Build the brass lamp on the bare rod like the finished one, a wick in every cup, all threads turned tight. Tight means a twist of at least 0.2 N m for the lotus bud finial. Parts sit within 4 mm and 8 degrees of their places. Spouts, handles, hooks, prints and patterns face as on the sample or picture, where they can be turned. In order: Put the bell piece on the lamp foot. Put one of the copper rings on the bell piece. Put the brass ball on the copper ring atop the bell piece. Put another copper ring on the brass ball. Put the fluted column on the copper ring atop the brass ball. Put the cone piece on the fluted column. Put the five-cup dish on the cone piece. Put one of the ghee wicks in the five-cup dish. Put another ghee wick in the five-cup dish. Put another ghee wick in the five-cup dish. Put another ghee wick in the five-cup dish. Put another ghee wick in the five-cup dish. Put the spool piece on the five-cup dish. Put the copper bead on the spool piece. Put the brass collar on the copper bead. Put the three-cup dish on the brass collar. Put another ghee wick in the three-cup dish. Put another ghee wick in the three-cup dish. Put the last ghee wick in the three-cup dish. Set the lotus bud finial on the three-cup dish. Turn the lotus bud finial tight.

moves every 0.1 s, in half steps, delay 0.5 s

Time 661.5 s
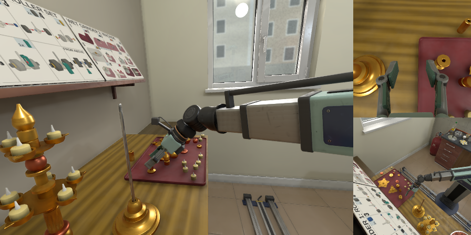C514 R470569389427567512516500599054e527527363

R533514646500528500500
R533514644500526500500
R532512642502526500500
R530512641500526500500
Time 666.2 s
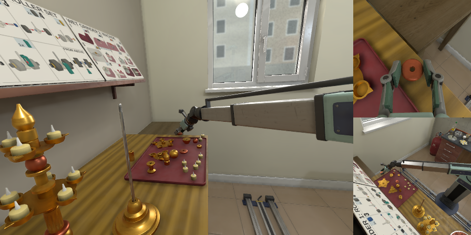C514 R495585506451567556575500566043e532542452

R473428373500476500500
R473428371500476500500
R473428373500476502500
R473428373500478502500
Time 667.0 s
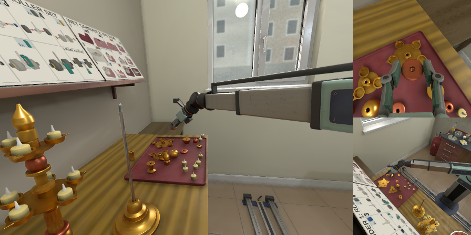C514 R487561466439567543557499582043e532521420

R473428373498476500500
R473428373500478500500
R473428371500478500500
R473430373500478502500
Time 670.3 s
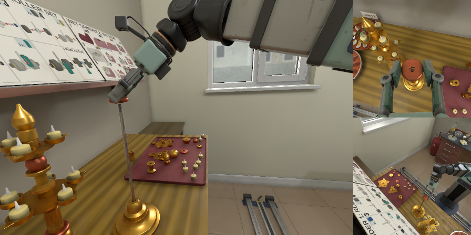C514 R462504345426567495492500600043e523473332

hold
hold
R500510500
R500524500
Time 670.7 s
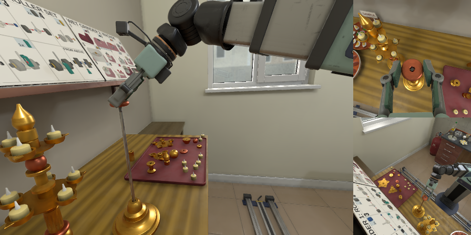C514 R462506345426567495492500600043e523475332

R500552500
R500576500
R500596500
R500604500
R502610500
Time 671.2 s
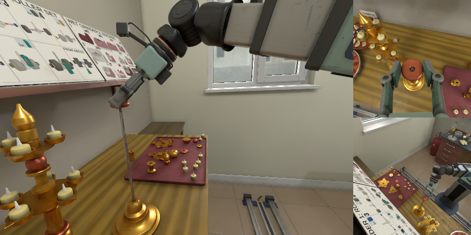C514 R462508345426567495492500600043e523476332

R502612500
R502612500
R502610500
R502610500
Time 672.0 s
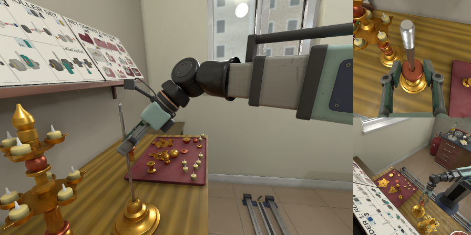C514 R462540345426567494492500600043e523502332

R502592500
R502572500
R502552500
R502532500
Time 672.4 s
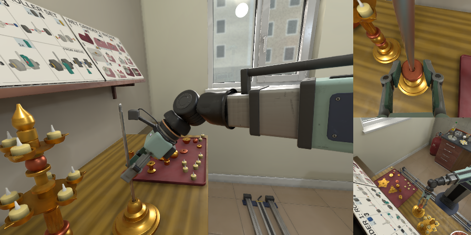C514 R462558345426567495493500600043e523517332

R500518500
R500508500
hold
hold
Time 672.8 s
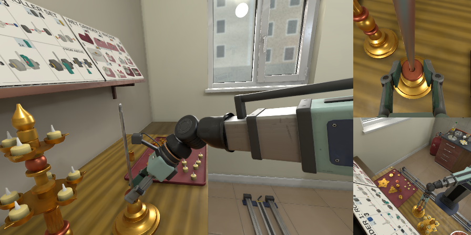C514 R462571345426567495492500600043e523528332

R500502500500498500515
hold
hold
R500500500
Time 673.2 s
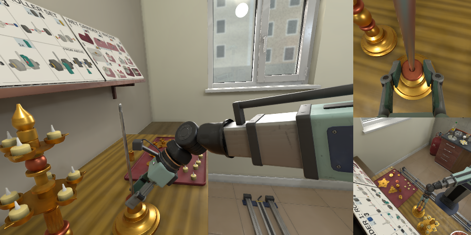C514 R462573345426567495493500600043e523530332

hold
hold
hold
hold
R508496500
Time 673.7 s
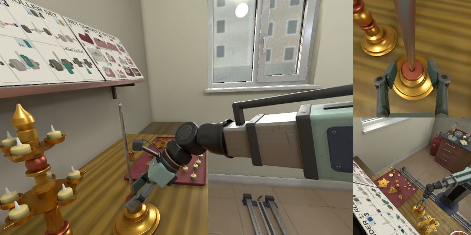C514 R462573345426567494492500600058e523530333

R517490502
R536478504
R550470511500500500503
R557468530500500500503
R552474553500500500503
R544486586
R534496613
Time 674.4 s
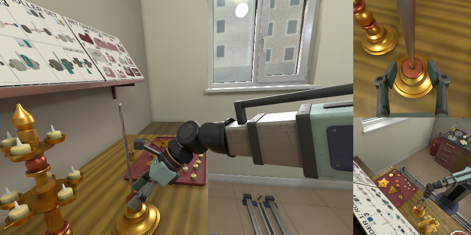C514 R465572345426567494492500600058e525529333

R527502629
R524506634
R524508634
R525508636
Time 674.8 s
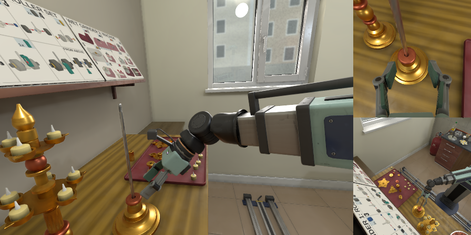C514 R473568352426567494492500600061e532525338

R525506638
R524506640
R523506638
R523508638
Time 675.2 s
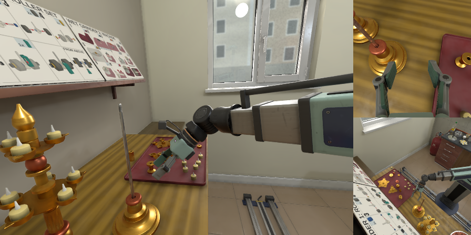C514 R477568373426567494492500600061e534526357

R525508638
R525508638
R524512634
R522516626
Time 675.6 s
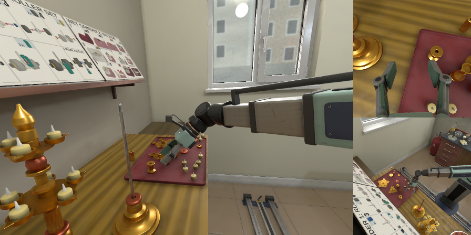C514 R481569396426567494492500600061e536527378

R518524609
R515530589
R510528559
R507522535
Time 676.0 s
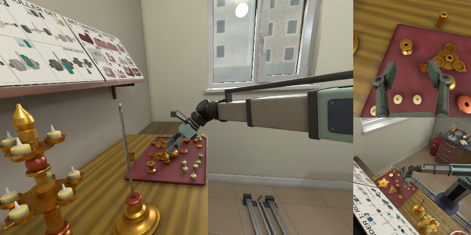C514 R485571418426567494492500600061e538529399

R504514516
R501506506
hold
hold
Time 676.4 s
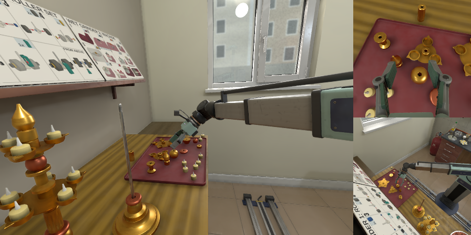C514 R488575434426567494492500600061e540533415

R500508500
R500520498
R498536499
R498546499
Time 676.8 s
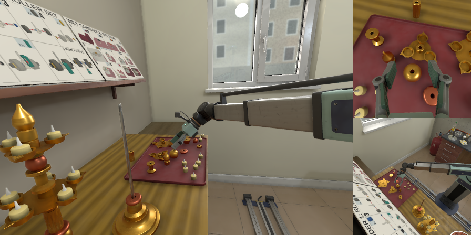C514 R488576436426567494492500600061e540534416

R498550499
R500548498
R500536500
R500524500
hold
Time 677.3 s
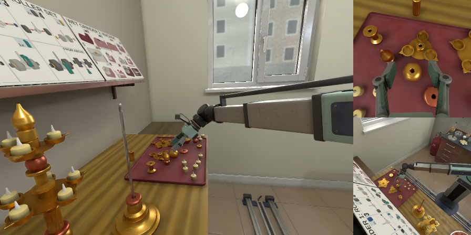C514 R488581436426567494492500600061e540538416

hold
hold
R500500500500500500475
hold
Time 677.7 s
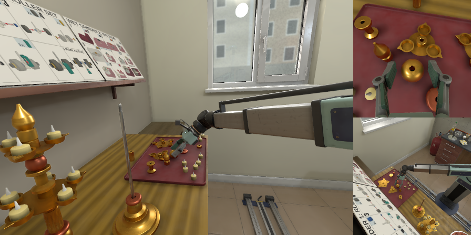C514 R488587436426567494492500600061e540544416

hold
hold
hold
hold
hold
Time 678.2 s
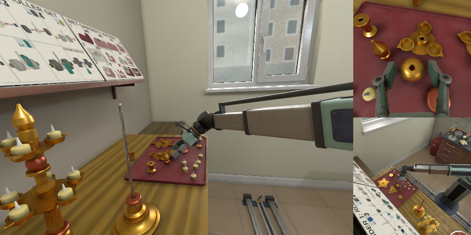C514 R488588436426567494492500600061e540544416

hold
R500492500
R500480498
R499452496
R497428488
R492406469
R485396448
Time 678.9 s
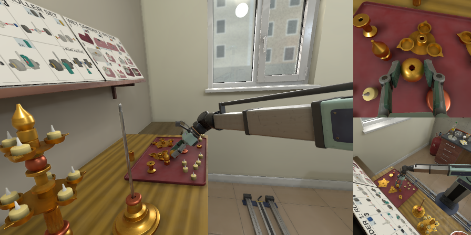C514 R488588436426567494492500600046e540544416

R480394425498498500500
R474394412
R472396402500496500500
R471396398500496502500
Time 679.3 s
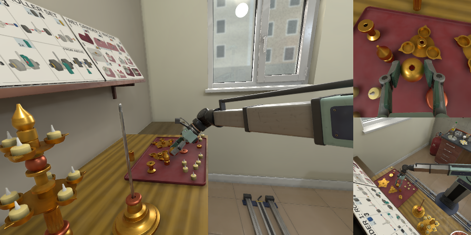C514 R488581435426567494492500600046e539536415

R471396396500496502500
R471396396
R470396394500496500500
R470396394
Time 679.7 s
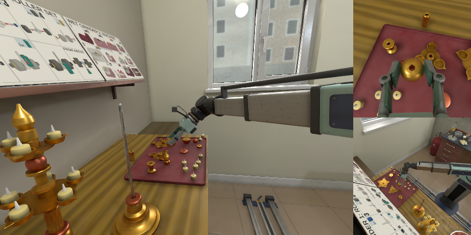C514 R484564423426567493491500600046e536521402

R471394396
R471396396499496502500
R471396396
R471396396499496502500
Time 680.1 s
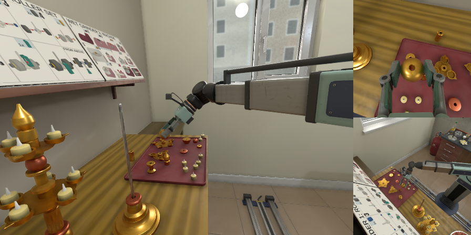C514 R479547406426567492489500599046e533507387

R470394394
R470396394500496500500
R471396396500496500500
R471400398
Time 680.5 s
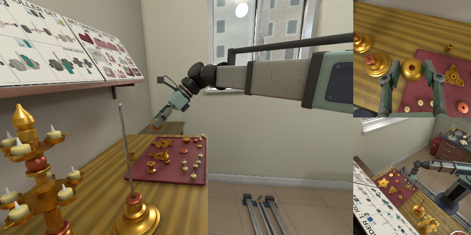C514 R475530389427567491487500599046e530492372

R471410398
R471424398499496502500
R473454404
R477482415
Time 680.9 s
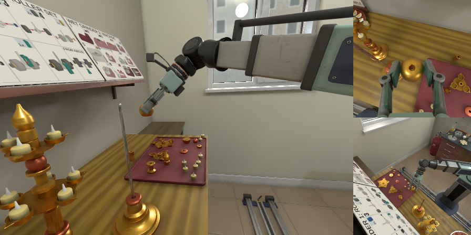C514 R470513372427567489486500599046e526478357

R483502438
R491508461500500500500
R495508481
hold
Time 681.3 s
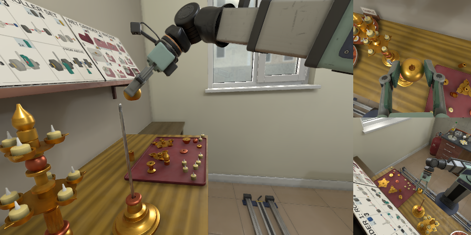C514 R465500355427567488484500599046e523468344

hold
hold
hold
R500502500
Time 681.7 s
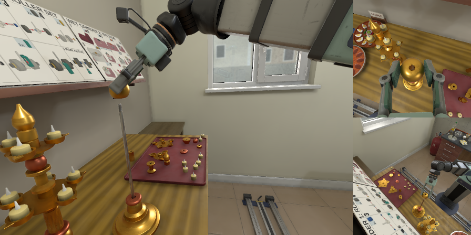C514 R462499346427567488484500599046e522469337

R500508500
R500514500
R502516500
R502514500
R502510500
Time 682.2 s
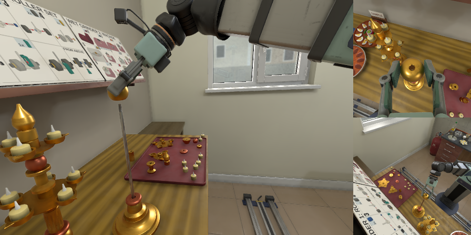C514 R462500345427567488483500599046e522469336

hold
R500502500
hold
hold
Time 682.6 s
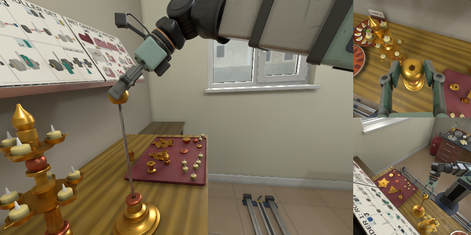C514 R462502345427567488483500599046e522472336

R502510500
R502524500
R502550500
R500574500
R500590500
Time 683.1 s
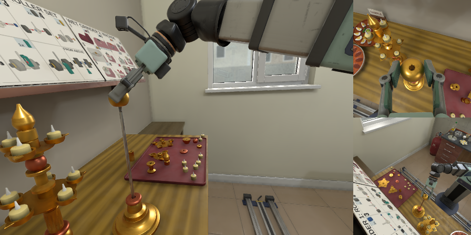C514 R462503345427567488483500599046e522472336

R502600500
R502604500
R502606500
R502608500
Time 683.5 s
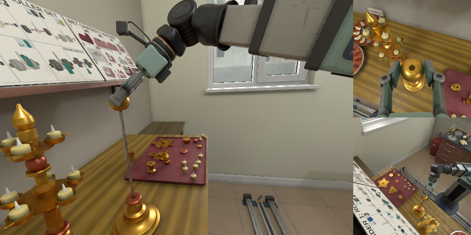C514 R462508345427567488483500599046e522478336

R502608500
R502608500
R502608500
R502608500
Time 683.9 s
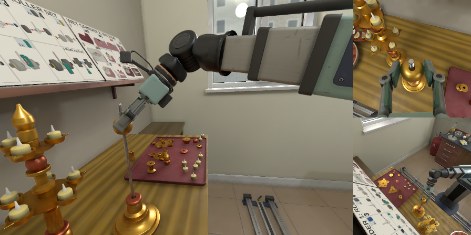C514 R462525345427567488483500599046e522492336

R502606500
R502598500
R502586500
R502564500
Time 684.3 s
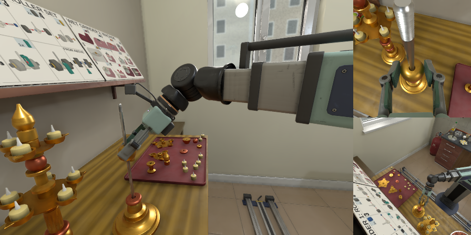C514 R462543345427567488484500599046e523507335

R502546500
R502526500
R502516500
hold
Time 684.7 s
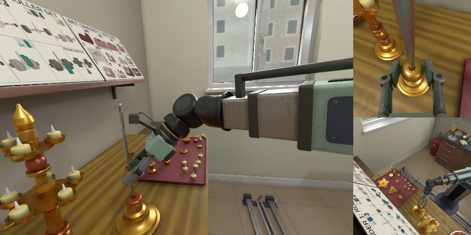C514 R462560345427567488484500599046e522520336

hold
hold
R500498500500500500500
hold
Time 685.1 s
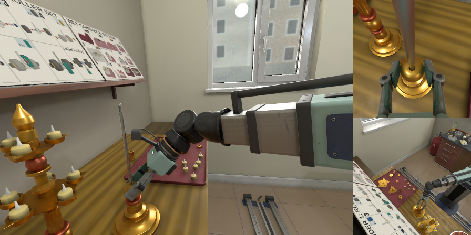C514 R462568345427567488484500599046e522525336

hold
hold
R500500500500500500515
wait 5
R509496502
